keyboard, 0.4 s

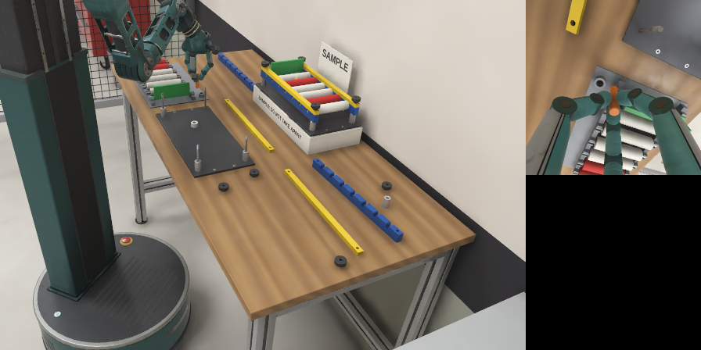R -179 671 1526, 1 100 0, -94 1 -34, 7, tips 0 -11 152, 11 6 152, -10 6 152. Base. Camera 756, 4 57 82, 100 -7 0

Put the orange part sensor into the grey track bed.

> a24 f4 s88 e8 x7
